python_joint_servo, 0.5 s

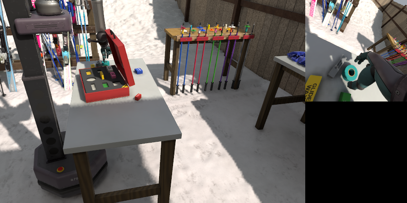R joints -36 82 -4 98 -36 -39 5, 384 298 833, 0 0 -100, 38 92 0, 69, tips 15 4 124, 24 89 125, 6 89 125, -10 40 66, -21 39 60. Torso joints 924. Base. Camera 83 -1382 1471, 34 78 -52, 92 -38 3
arm.servo_j([-0.636, 1.428, -0.073, 1.714, -0.628, -0.689, 0.094])
arm.gripper.move(0.069)
arm.move_thumb(0.015, 0.004, 0.124)
arm.move_index(0.024, 0.089, 0.125)
arm.move_middle(0.006, 0.089, 0.125)
arm.move_ring(-0.010, 0.040, 0.066)
arm.move_little(-0.021, 0.039, 0.060)
torso.move(0.924)
base.move(0.000, 0.000, 0.000)

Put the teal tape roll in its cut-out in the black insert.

arm.servo_j([-0.633, 1.504, -0.071, 1.645, -0.619, -0.694, 0.086])
arm.move_thumb(0.015, 0.004, 0.125)
